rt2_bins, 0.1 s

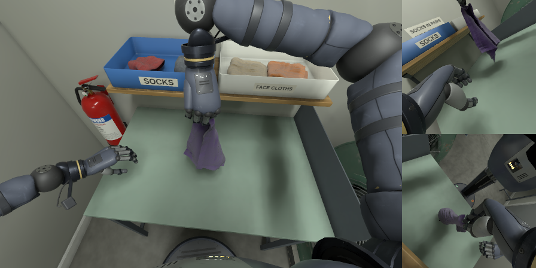R 431 -50 1183, 35 4 -94, -93 -10 -35, 0, tips 16 40 124, 21 52 126, 5 48 125, -13 47 122, -27 48 109. L 435 230 941, 25 -43 -87, -45 74 -50, 41, tips 15 -19 125, 21 -75 125, 4 -75 125, -12 -75 122, -27 -77 109. Base. Head -6 52. Camera 126 -7 1488, 62 -6 -78, -10 -100 0

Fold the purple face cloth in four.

0 127 128 128 128 128 141 255 128 128 128 128 128 128 128 128 128 128 128 128 128 128 128 128 128 128 128 128 128 147 128 128 128 128 128 128 128 128 128 128 128 128 128 128 128 128 128 128 128 128
